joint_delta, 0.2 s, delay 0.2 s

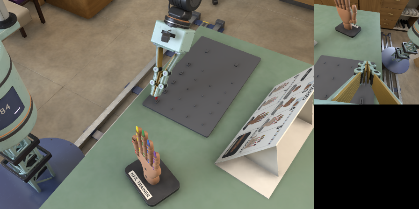R joints -50 56 109 150 -47 -13, 501 366 70, 0 -57 -82, -100 1 -1, 1. Torso joints 235. Base. Camera 972 -275 968, -37 51 -78, 84 55 -5

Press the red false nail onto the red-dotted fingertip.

R500487500507487491499
